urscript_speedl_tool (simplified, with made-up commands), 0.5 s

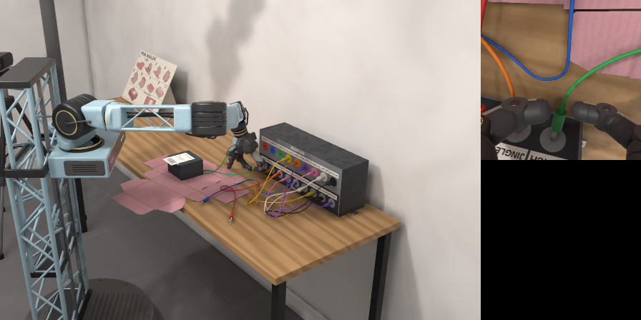R 56 1073 2211, 30 95 6, -65 16 74, 21, tips 0 -23 158, 30 125 157, 0 21 160, -30 124 157. Base. Camera 1112, 0 42 91, 100 0 0

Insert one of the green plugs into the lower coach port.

speedl(in_tool([0.001, 0.004, 0.005, 0.00, 0.00, 0.00]), a=5)
rq_move(228)
set_thumb([0.000, 0.007, 0.001])
set_index([0.000, 0.000, 0.000])
set_middle([0.000, -0.007, 0.000])
set_ring([0.000, 0.000, 0.000])
set_base([0.000, 0.000, 0.000])
